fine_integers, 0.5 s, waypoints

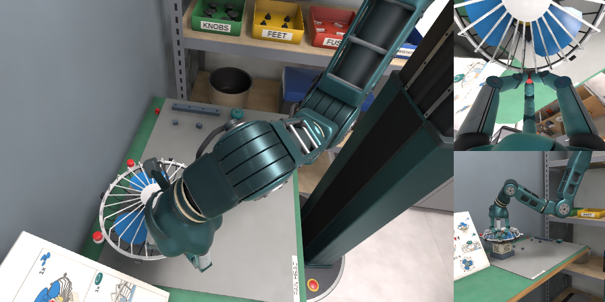R 393 284 148, 0 0 -100, -99 -12 -1, 7, tips 0 -12 152, 11 6 151, -10 6 151. Base. Camera 362 426 578, -6 -63 -77, -100 0 8
39260,28382,14779,-23443,20820,-12,743,0,-1219,15166,1055,609,15132,-1011,584,15141,0,0,0

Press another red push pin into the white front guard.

39270,28405,14014,-23418,20866,-14,1794,0,1121,13707,-1699,-1064,12888,1741,-1089,12888,11,1,0
